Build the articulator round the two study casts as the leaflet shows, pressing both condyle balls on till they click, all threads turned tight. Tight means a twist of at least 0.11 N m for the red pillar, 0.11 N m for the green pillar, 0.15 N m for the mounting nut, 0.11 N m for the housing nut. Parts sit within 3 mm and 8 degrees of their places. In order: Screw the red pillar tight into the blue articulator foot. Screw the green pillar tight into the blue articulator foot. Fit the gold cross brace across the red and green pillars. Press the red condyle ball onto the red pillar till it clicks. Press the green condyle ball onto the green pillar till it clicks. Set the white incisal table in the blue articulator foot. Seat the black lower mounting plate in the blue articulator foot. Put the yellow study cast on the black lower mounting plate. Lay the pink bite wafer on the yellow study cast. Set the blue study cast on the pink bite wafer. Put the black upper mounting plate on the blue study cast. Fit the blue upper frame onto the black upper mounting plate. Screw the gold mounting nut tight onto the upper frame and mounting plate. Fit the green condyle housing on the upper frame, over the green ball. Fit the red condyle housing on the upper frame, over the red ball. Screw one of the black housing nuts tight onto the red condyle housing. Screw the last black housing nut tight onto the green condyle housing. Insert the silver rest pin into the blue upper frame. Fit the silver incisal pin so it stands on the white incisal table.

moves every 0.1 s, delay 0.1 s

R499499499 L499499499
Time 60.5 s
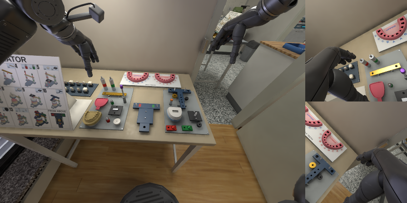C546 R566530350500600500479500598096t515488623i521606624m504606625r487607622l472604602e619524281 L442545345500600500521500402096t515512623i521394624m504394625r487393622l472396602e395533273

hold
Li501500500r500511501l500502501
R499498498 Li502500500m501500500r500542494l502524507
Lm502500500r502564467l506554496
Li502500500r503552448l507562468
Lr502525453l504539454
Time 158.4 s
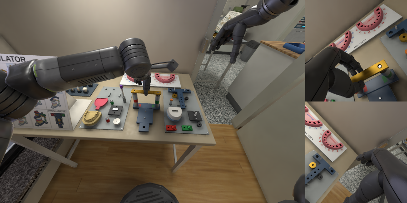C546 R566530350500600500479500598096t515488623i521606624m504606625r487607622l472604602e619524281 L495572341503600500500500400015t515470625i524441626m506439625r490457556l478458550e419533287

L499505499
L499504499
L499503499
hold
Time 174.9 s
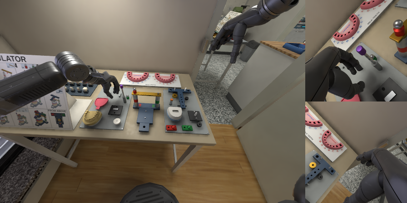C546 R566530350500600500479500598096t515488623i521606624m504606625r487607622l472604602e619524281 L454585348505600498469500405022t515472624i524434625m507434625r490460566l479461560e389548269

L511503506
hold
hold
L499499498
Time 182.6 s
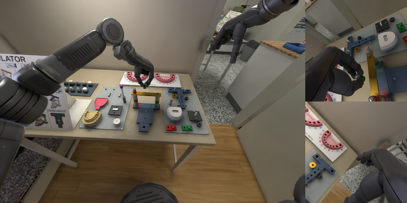C546 R566530349500600500479500598096t515488623i521606624m504606625r487607622l472604602e619524280 L495565345500600496405499469004t515465624i524446625m506445625r490457556l478458551e420540288

L526498488500491500500
L520498491500493500500
L515498493501495500500
L508499495501497499500
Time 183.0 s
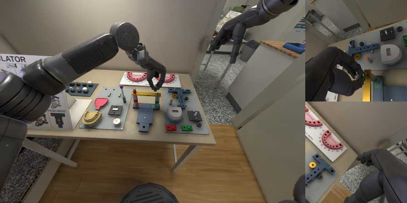C546 R566530350500600500479500598096t515488623i521606624m504606625r487607622l472604602e619524281 L506565340501600496410499457004t515465624i524446625m506445625r490457556l478458551e423538289

hold
hold
hold
hold
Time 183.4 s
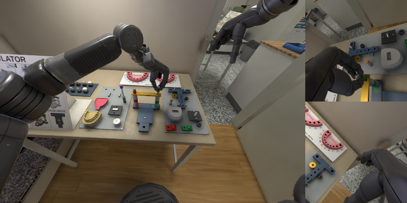C546 R566530350500600500479500598096t515488623i521606624m504606625r487607622l472604602e619524281 L509565339502600497411500455004t515465624i524446625m506445625r490457556l478458551e424537289

L499500499502500500500
L499502498507500498500
L499504498509500497500
L498505498t499490497
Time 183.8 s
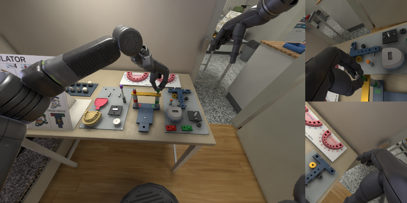C546 R566530350500600500479500598096t515488623i521606624m504606625r487607622l472604602e619524281 L508566339503600502411504455004t515465624i524446625m506445625r490457556l478458551e422538288

L499505498
L499505499
L500505499
L499505499
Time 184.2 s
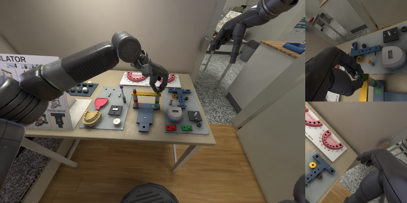C546 R566530350500600500479500598096t515488623i521606624m504606625r487607622l472604602e619524281 L509568340504600506411506455003t515465624i524446625m506445625r490457556l478458551e420540288

L499505498
L499505499
L499506499t499489496i498505498m500507496e499500500
L499509499t500487495i498506497m500508496
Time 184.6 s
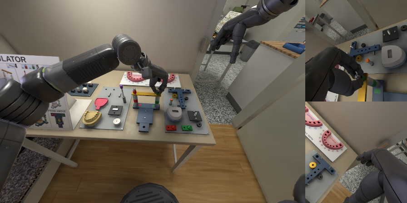C546 R566530350500600500479500598096t515488623i521606624m504606625r487607622l472604602e619524281 L509570340505600506411507455003t515465624i524447625m505446625r490457556l478458551e420541288

L499511499t500485495
hold
Lt500486495
L499499499t502489497i499504499m500506498l500500501
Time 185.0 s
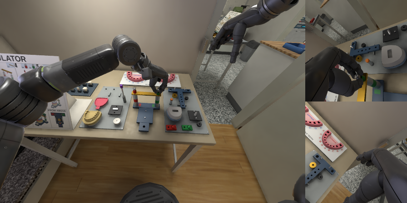C546 R566530350500600500479500598096t515488623i521606624m504606625r487607622l472604602e619524281 L509570340505600507411507455003t514464624i523447624m506445624r490457556l478458551e419541288

Lt501494499i499502500m500503500r500500501
L499500499500500500500m500504499r500501503l501501502
L499500499t501493498l501501502
Lt501491497i499504499m500504498
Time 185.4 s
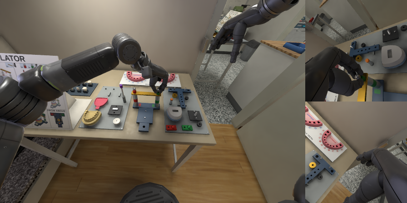C547 R566530350500600500479500598096t515488623i521606624m504606625r487607622l472604602e619524281 L509569339505600506411507455004t515465624i523446625m506446625r490458558l478459552e419540288

Lt501490497i499504498m500505498
L499500499t501489496i499505498m500505497
L499499499t501488496m500506497r500500499
L499498499
L499497499t501486495i499506497m500507496l500499499
Lt501490497i499505498m500506497r500499498l500499498
hold
Lt501488496m500507497
Lt501487495i498506497m499508496
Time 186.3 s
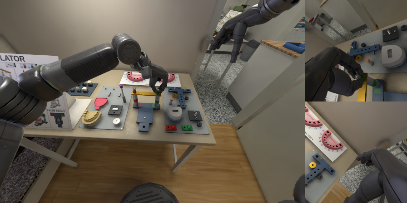C547 R566530349500600500479500598096t515488623i521606624m504606625r487607622l472604602e619523280 L509569339504600506411507455004t515464624i524446625m506445625r490457557l478458551e419540287

Lt501485495i498507497
Lt500489496i498505498m499506497
Lt500496499i500502500m500502499
Lt500501500i500499500m501499500
L499497499t501502500i501499500m501498500
Lt500502500i500498500m501497500
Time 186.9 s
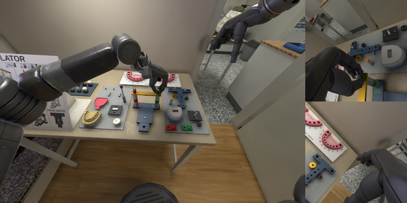C547 R566530349500600500479500598096t515488623i521606624m504606625r487607622l472604602e619523280 L509569339505600506411507455006t515466624i524445625m506445625r490457556l478458551e419540287

Lt500502500i500498500m500497500
Lt500505500i500493500m500493500r500501501l500501501
Li500492500r500502504l500501504
Lt500503500i499494500r500501504l500501503
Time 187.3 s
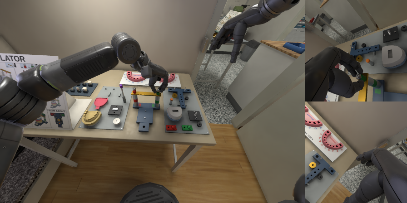C547 R566530349500600500479500598096t515488623i521606624m504606625r487607622l472604602e619524280 L508569339505600506411507455015t515469624i524440625m506439625r490458557l478459552e419540287

Lt500499500i499498500r500503504l501501506
Lt500499500r500501505
hold
Lr500499503l500500502
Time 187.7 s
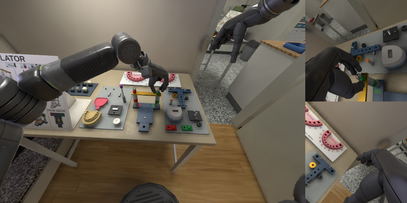C547 R566530349500600500479500598096t515488623i521606624m504606625r487607622l472604602e619524280 L508569339505600506411507455019t515470624i523436625m506436625r490460562l479460557e419540287

Lr500500502
Ll500501501
hold
L499494499
L499484499
L494478495500499501500t500506500i500494500m500494500
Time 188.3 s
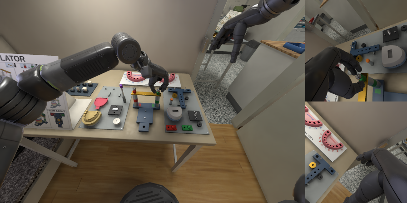C547 R566530349500600500479500598096t515488623i521606624m504606625r487607622l472604602e619524280 L508569339505600506411507455019t515470624i523436625m506436625r490460566l479461560e419540287

L483478489500497501500t500511500i500488500m500488500
L470488482499495501500
L458503477498494501500t500507500m500494500e460500482
L453515474498493501500i500498500
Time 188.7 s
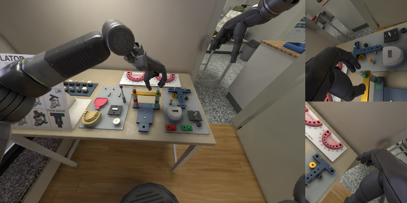C547 R566530349500600500479500598096t515488623i521606624m504606625r487607622l472604602e619524280 L503562336503600506413506452037t515479624i523426625m506426625r490460566l479461560e414536285

L452520473498493501500
L453520473498493501500
L452521473497493501500
L453521474498493501500e460510465
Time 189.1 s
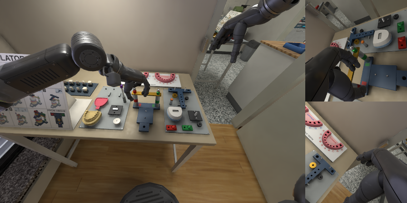C547 R566530349500600500479500598096t515488623i521606624m504606625r487607622l472604602e619524281 L485569326502600504418504444042t515482624i523425625m506425625r490460566l479461560e397540275

L454522474498493501500
L461524477498493501500
L471527483498494501500
L482528490
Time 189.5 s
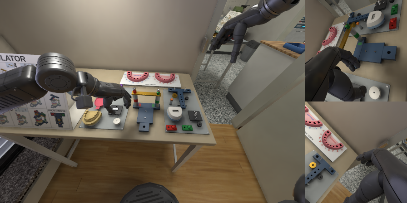C547 R566530349500600500479500598096t515488623i521606624m504606625r487607622l472604602e619524281 L467578316501600502424501436042t515482624i523425625m506425625r490460566l479461560e382544261

L492524495
L498517498499500500500
hold
hold
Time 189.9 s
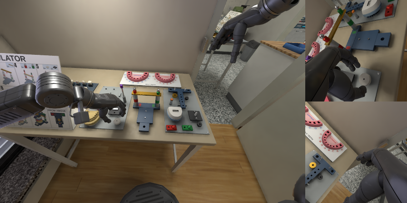C547 R566530350500600500479500598096t515488623i521606624m504606625r487607622l472604602e619524281 L463588313500600500425500433042t515482624i523425625m506425625r490460566l479461560e379549256

L500499499
hold
L499500499
L499506499
L499511499
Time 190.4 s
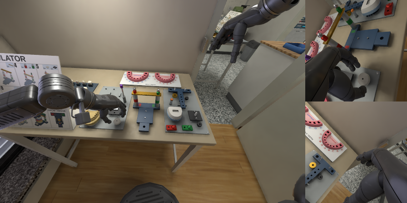C547 R566530350500600500479500598096t515488623i521606624m504606625r487607622l472604602e619524281 L463588313500600500426500433042t515482624i523425625m506425625r490460566l479461560e379550256

L499513499
L499511499
hold
L500502499
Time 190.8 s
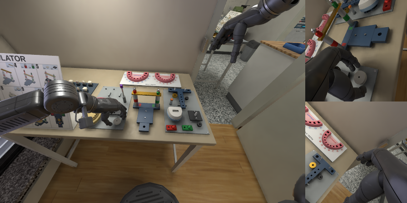C547 R566530350500600500479500598096t515488623i521606624m504606625r487607622l472604602e619524281 L463594313500600499426500433042t515482624i523425625m506425625r490460566l479461560e379552256

hold
Lt500495500i500505500m500505500
hold
Lt500495500m500505500
Lt500496500i500505500m500505500
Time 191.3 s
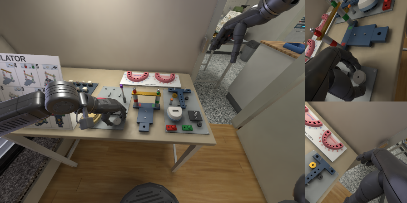C547 R566530350500600500479500598096t515488623i521606624m504606625r487607622l472604602e619524281 L463594313500600500426500433035t515479624i523428625m506428625r490460566l479461560e379552256

Lt500497500m500505500
Lt500497500i500505500m500505500
Lt500496500i500505500m500503500
Lt500501500i500505500m500500499
Lt500496500i500501500m500503499
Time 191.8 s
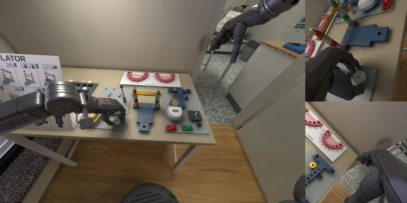C547 R566530350500600500479500598096t515488623i521606624m504606625r487607622l472604602e619524281 L463594313500600500426500433027t515476624i524434625m506434626r490460566l479461560e379552256

Lt501489498i499503499m500506498r500499498l500499498
Lt501483496i499505498m499508498r500500497l501500497
Lt501487497i499505498m499506498l501499497
Lt501486496i499507498m500508497r500500497l501499497
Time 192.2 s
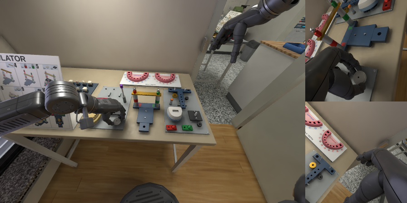C547 R566530350500600500479500598096t515488623i521606624m504606625r487607622l472604602e619524281 L463594313500600500426500433025t515474625i523434626m506435625r490460564l479461558e379552256

Lr500500497
Ll500500498
Lr500500497l500500498
Lt500485496i499507498l500500498
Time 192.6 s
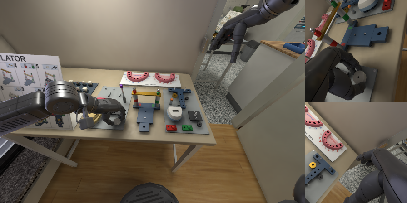C547 R566530350500600500479500598096t515488623i521606624m504606625r487607622l472604602e619524281 L463594313500600500426500433024t516474624i523435625m507435625r491460560l479460555e379552256

L499498499m499509497r499499497l500499498
L499491499i499508498l500499498
L501483498t501484496
L507476497r500499499l500499498e505485507
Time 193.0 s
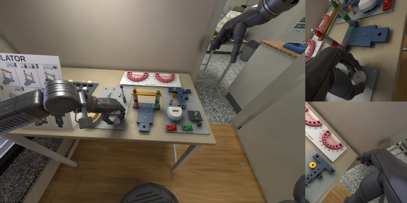C547 R566530350500600500479500598096t515488623i521606624m504606625r487607622l472604602e619524281 L463592313500600500426500433024t515474624i523435625m506435625r490459557l479459552e379552256

L517474496t501483496
L531484494m500509497r500498499
L543497492i499508498
L547505491t501482495
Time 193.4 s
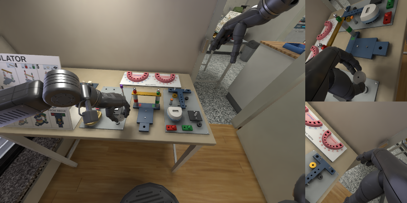C546 R566530350500600500479500598096t515488623i521606624m504606625r487607622l472604602e619524281 L471585312500600500426500433024t515474624i524435625m506435625r490458556l478458551e382547261

L544506491
L538506491
L531505492
L523503494e518498515
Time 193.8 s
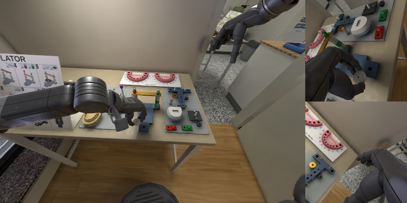C547 R566530350500600500479500598096t515488623i521606624m504606625r487607622l472604602e619524281 L488588309500600499426499433024t515474624i524435625m506435626r490457556l478458551e392547272

L517502496
L509501498
hold
hold
